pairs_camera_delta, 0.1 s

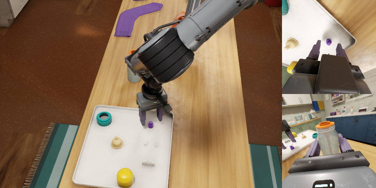R -33 -122 1358, -79 42 -44, -61 -55 56, 58. L 36 87 1198, -1 72 70, 94 -23 25, 54. Camera 947, 0 -71 -70

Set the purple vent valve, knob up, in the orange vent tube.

R: position x=+0 y=+0 z=+0 rotation rx=+0.1 ry=+0.0 rz=+0.0 grip=-6 | L: position x=+0 y=+3 z=+3 grip=-22
